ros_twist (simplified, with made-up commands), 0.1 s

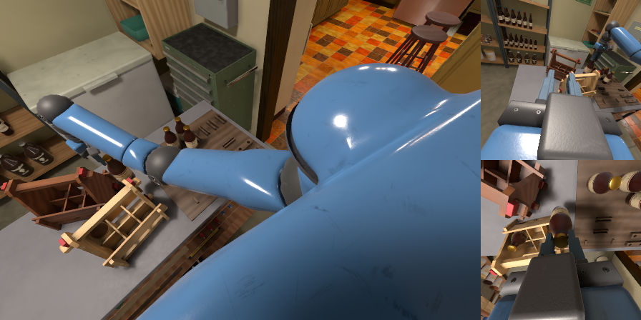R 679 -1 296, 0 0 -100, 14 -99 0, 29. L 271 402 445, 96 -24 -13, -24 -97 5, 26. Base. Camera 80 -50 878, 37 -39 -84, -72 -69 0

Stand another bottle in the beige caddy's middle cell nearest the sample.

right_twist: {linear: {x: -0.084, y: 0.213, z: 0.005}, angular: {x: 0.00, y: 0.06, z: 0.03}}
right_gripper: {position: 0.000}
left_twist: {linear: {x: 0.000, y: 0.000, z: 0.000}, angular: {x: 0.00, y: 0.00, z: 0.00}}
left_gripper: {position: 0.026}
cmd_vel: {linear: {x: 0.000, y: 0.000}, angular: {z: 0.00}}
